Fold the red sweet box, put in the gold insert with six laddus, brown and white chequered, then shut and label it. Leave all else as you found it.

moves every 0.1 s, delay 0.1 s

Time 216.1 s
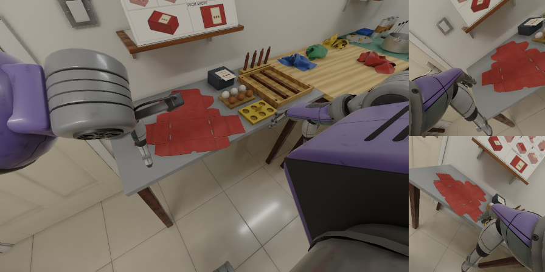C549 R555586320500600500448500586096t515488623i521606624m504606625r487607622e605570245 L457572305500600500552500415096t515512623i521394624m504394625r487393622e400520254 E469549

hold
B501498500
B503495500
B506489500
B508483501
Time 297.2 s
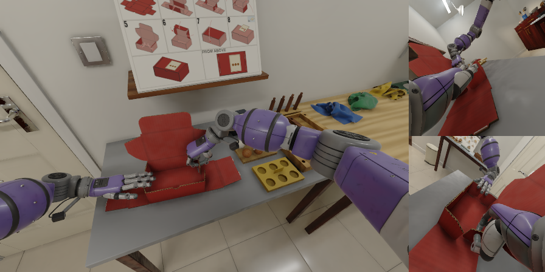C542 R489624344498600502402499481000t518537605i520551607m507546562r490543555e566562304 L431635318549586512416550480031t556396574i528355592m505346602r483354597e391563253 E485542

Li500502503
L499503502i500502504r498501501
R502515501 Lr497502501
Li499503505
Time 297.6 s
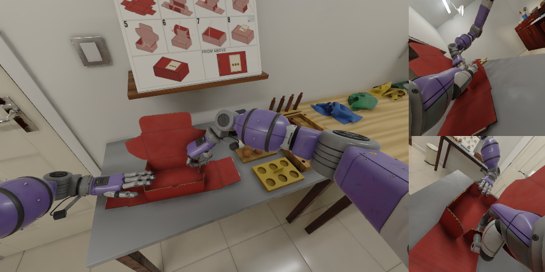C542 R489624344498600502402499481000t518537605i520551607m507546562r490543555e566563304 L431635319549586512416551480031t556396574i528354592m505346602r483355597e392564255 E485542

hold
L500504502i499504506
L499507506499501501500
L499509510499503501500r501499500
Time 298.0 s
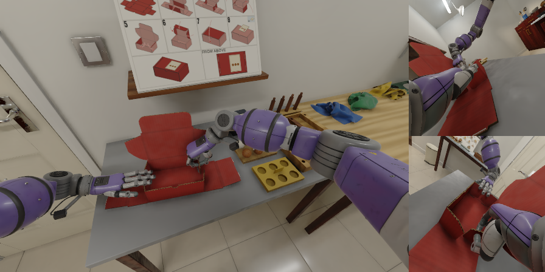C542 R489624344498600502402499481000t518537605i520551607m507546562r490543555e566563304 L431635320549586512416551481032t556396574i527353592m505346602r481356597e393564255 E485542

L501510509i499505507r501499500
L504510506i499506508
L506509504i500507509r497504505
L506510504i500508510
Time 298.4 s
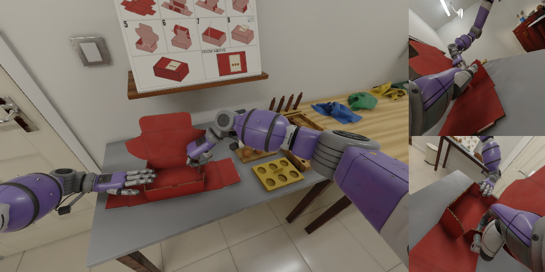C542 R489624344498600502402499481000t518537605i520551607m507546562r490543555e566563304 L432636322551585511416552483032t556396574i526352591m505346602r487351592e398566259 E485542

L507511504i501509511r496506507
L506511503i502510512r495506507
L504511502i502511512
Li503511513r494506507
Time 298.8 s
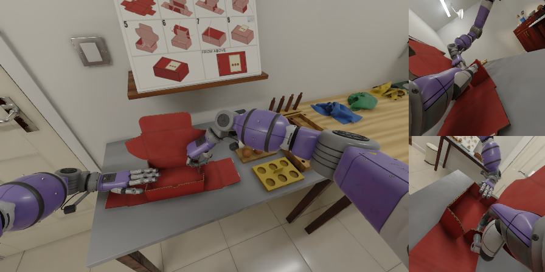C542 R489624344498600502402499481000t518537605i520551607m507546562r490543555e566563304 L435636323551585512417553484032t556396574i525353593m505346602r487353594e398567260 E485542

Li503512513r493506507
Li504512513r493506507
Li504513514r492506508
Li504513513r492507508
R502515501 Li504513513r491508509
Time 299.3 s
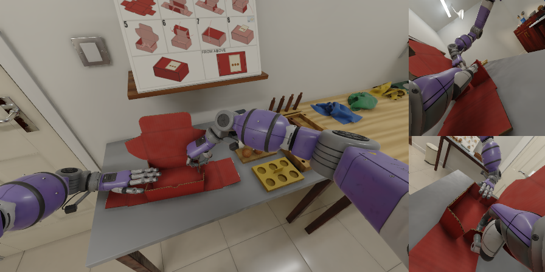C542 R488624344498600502402499481000t518537605i520551607m507546562r490543555e566563304 L436635323552585512417553484030t556396574i525356596m505346602r486353595e398567260 E485542

Rt502514493i503486491r500500501 Li505513513r490507508
R502514501t501506497i501494496 Lr490507507
R502512501t500499500i500500501r500500499 Lr490507507
R502510501t500499500i500501500r500500499 Li506512512r490508508
R502508501t500498501i500502501m500500501 L497512500r490509508
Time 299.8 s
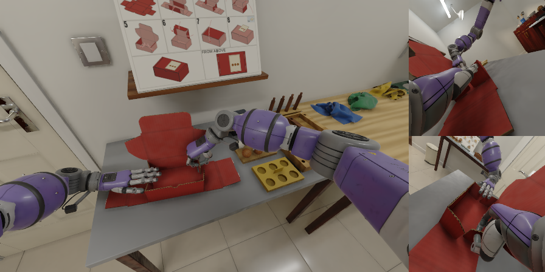C542 R489624344498600502402499481000t518536605i520550607m507546561r490543555e566563304 L436635323552585512417553484030t556396574i525356597m505346602r484353595e398567260 E485542

Rt500497500i500503500 Li506512512r490510509
R502507501t500495502i499506500m500500502r500500502 Lr490510509
R502504500t499489502i498514500m500498508r500498507 Lr491510509
R501499500t499483500i498518500m500498510 Lr491509508
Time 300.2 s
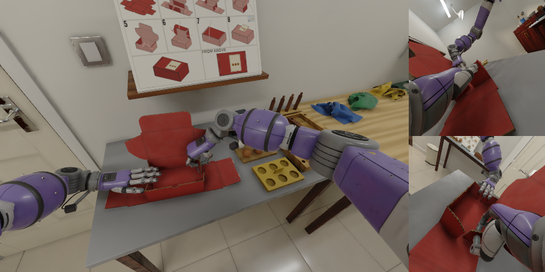C542 R489624344499600501402499481003t518532605i519554607m507546560r490543554e566562304 L436635323552585512417553484030t556396574i527357597m505346602r482355597e398566259 E485542

R504483499498503500500t497480502i498519500m500496513r500497508
R508464498498507502500t498484504i498513500m499500510r500499505 L498513498i504511510r494508508
R517459498497505507500t499495502m500500505r500499504e530484493 L498512498r495508509
R526463497495501512500t500503499m500501501r500500502 Li503509509
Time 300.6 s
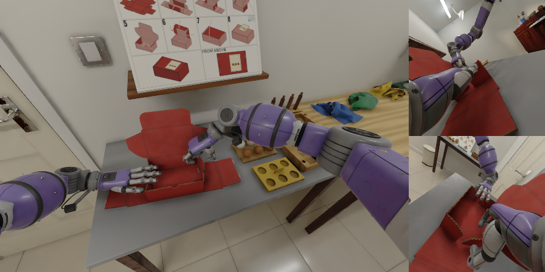C542 R491616342498600499401498486033t515511609i517575608m506543573r490540564e571559303 L436635323552584512417554484029t556396574i528358599m505346602r478354595e398566259 E485542

R531467498494499516500t501506497 Li502508507r496510511
R532472498494498517500t501504498 Li502507507r497512512
R532481500495498517500 Lr498513514
R532491502495499518500 Li501506506r499513514
